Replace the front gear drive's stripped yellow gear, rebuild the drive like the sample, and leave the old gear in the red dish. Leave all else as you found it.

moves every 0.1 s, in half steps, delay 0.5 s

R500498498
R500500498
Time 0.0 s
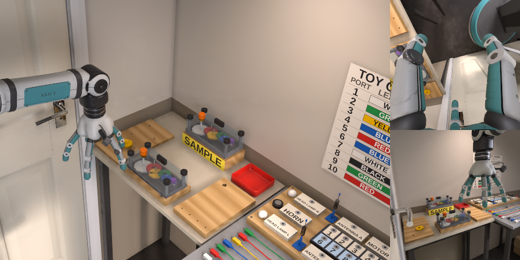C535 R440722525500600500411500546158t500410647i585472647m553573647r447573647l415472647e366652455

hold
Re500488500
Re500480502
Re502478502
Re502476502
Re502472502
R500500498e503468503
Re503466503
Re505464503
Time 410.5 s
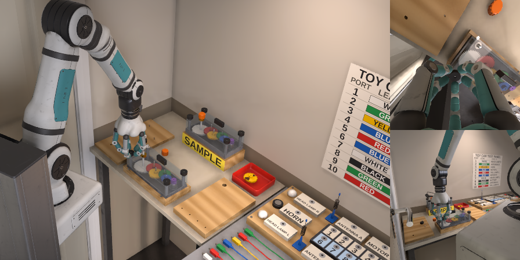C535 R459759579500600499557499418030t500477646i521493646m513519645r486519646l479493646e428618521

R500500498500396500500m500501500
R500498498500396500500
R502498498500396502500
R502498498500396502500
R502498498500396500500
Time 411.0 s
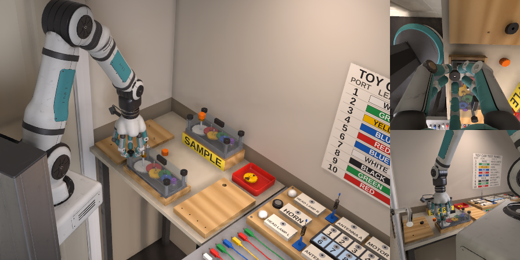C535 R459759579500600499600500493031t500476646i522493646m514519646r486519646l477493647e429618521

R500498498502396500500
R500498498500398500500
R499498496500398500500
R500498498500396500500
R502498498500396500500
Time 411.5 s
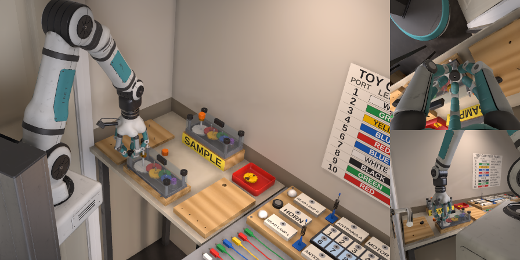C535 R459759579500600500552500586031t500476646i522493646m514520646r486519646l477493647e429618521

R502500498500396500500
R500500498500396500500
R500498498500396500500
R500498498500396500500
R502498498502396500500
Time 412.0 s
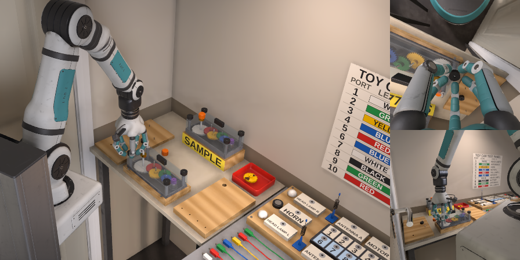C535 R459759579500600500457500590032t500476646i522493646m514520646r486519646l477493647e429618521

R501498496502396500500
R499498496500398500500
R500500498500398500500
R502502498500398500500
R502502498500428500500
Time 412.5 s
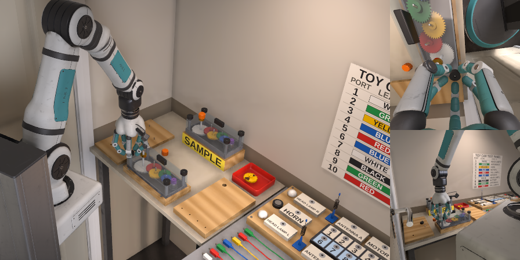C535 R459759579500600500403500522032t500476646i522493646m514520646r486519646l477493647e429618521

R500500498500470500500
hold
hold
R501498496500502500500l501500500
R502498498500504500500t500503500i497501500m498497500r502497500l504501500
